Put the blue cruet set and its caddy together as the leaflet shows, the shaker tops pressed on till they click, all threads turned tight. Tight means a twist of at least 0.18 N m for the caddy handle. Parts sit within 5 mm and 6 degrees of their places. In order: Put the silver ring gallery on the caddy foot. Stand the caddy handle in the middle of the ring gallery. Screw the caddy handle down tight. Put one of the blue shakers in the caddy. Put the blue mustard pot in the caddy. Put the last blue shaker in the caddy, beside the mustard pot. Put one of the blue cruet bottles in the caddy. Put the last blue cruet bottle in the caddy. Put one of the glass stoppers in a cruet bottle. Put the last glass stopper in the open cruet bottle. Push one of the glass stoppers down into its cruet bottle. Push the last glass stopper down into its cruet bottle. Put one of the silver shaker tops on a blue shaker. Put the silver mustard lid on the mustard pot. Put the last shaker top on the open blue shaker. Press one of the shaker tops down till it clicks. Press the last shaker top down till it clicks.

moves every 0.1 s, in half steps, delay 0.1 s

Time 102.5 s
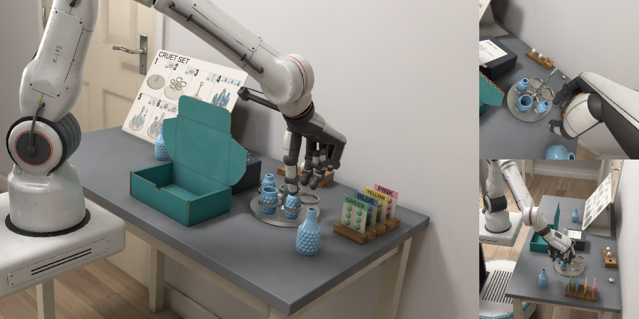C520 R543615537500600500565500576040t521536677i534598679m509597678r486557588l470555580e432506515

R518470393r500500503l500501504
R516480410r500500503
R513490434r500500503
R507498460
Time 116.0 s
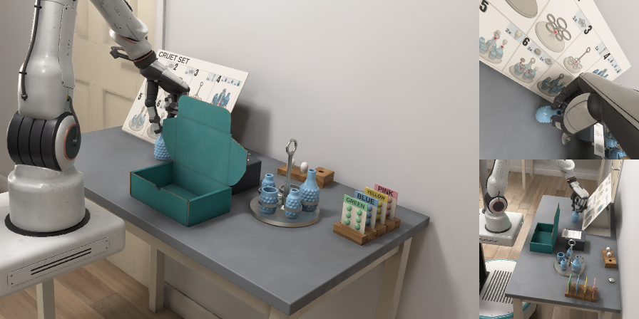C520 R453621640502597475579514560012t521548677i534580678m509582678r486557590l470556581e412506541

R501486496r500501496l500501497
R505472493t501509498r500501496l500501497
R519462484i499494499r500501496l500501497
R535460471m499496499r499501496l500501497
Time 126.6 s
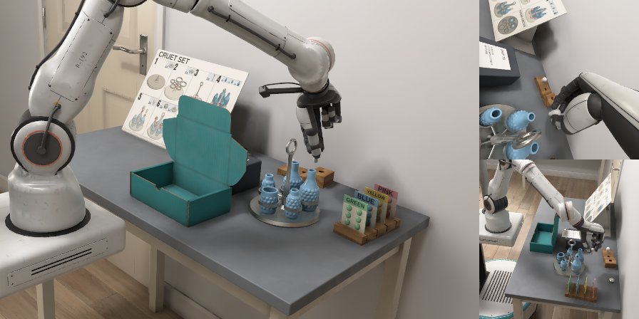C520 R555609579527596504507494600011t522549676i534581678m509583677r485561580l469560572e446512525

R502474413
R502482434
R502488458
R500500478
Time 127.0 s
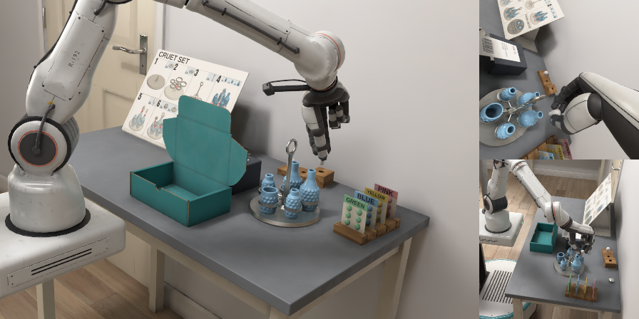C520 R555604563527596504507494600011t522549676i534581678m509583677r485561580l469560572e443510519

R499504491
hold
hold
R497500501
hold
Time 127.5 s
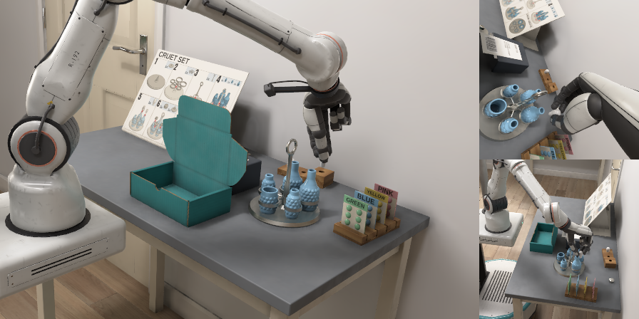C520 R556604561526596503507495600011t522549676i534581678m509583677r485561580l469560572e444510519

R491500501498500499500
R477502499494500500500
R468504498494500500500
R468504500494500500500
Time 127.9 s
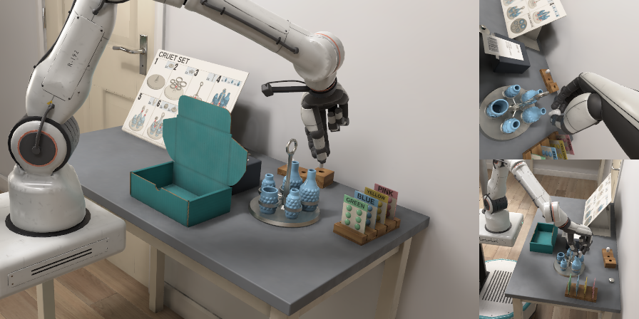C520 R554605561526597501507497600011t522549676i534581678m509583677r485561580l469560572e442510519

R478504500
R490506503498500499500
R500506504
R502506505
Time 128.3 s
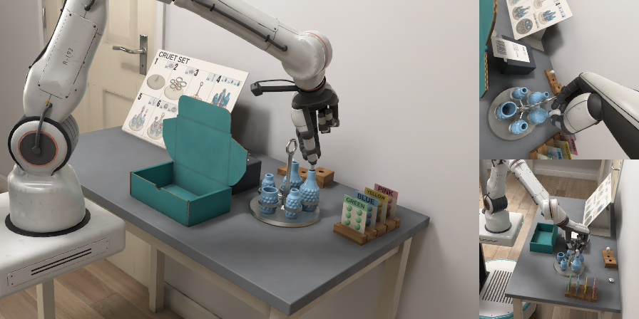C520 R549607561527596498507500600011t522549676i534581678m509583677r485561580l469560572e438508519

R503504503
R500504500
R498504499
R498506499
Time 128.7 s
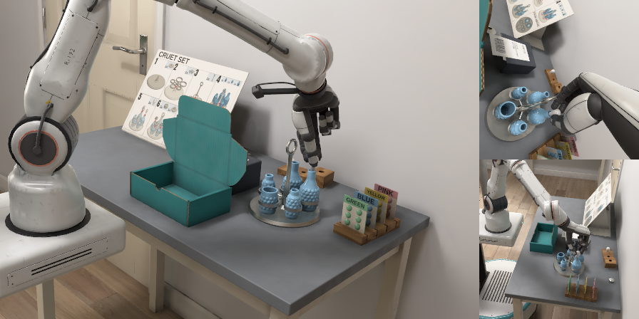C520 R550608562527596498507500600011t522549676i534581678m509583677r485561580l469560572e439508519

R498506499t503519494m499492497
hold
hold
Rt502514496i498494498m500494498
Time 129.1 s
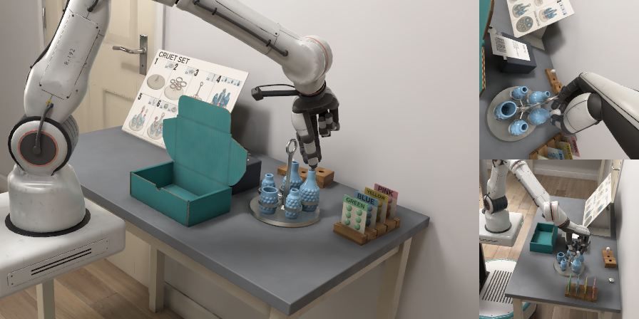C520 R550609562527596498507500600011t522549676i534581678m509584678r485561580l469560572e439509519

R498500499t501505498i499498499m500498499
Rt500499500i500501500m500501500
R498496499t500499500i500501500m500501500
R498482499t500498500i500502500m500502500
R498468499t500498500i500502500m500502500
R499462508499506502500t500495500i500507500m500506500r500499502l500499502
R503464520501514503500t500491500i500511500m500509500r500500505l500500504
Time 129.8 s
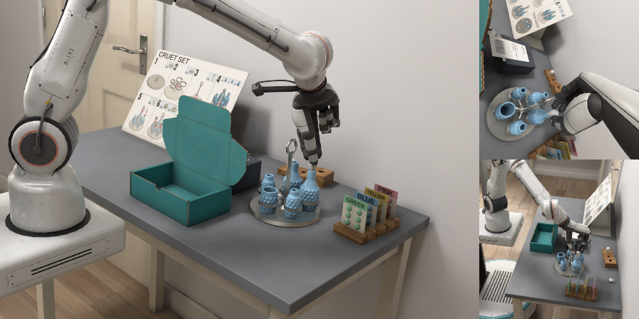C520 R550606562527596498507500600017t522547676i534583678m509586678r485561580l469560572e438508519

R507470543503526503500i500510500r500497508l500498505
R506476560502538505500r500499505l501497508
R506484567503542503500r501496506
R504490566506542502500r501498505l501498504
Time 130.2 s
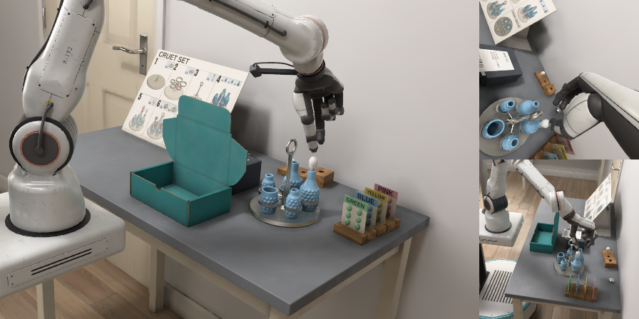C520 R551600570522597494526500597035t522538676i534595678m509595678r485559587l469557579e436507522

R502500567506540502500r500498504l501500502
R498508566504536501500r500500503l501500502
R495518567504534501500
R496522565503530503500r500501501
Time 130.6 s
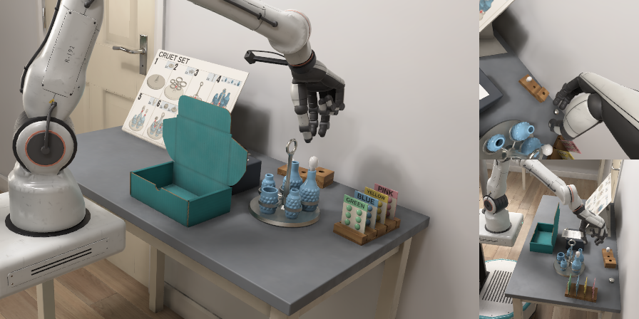C520 R552600584517598491554498584036t522538676i534595678m509595678r486556592l470556583e434507526

R494526564504528506500
R492528559505528504500
R490528554505528504500
R491528550505528504500
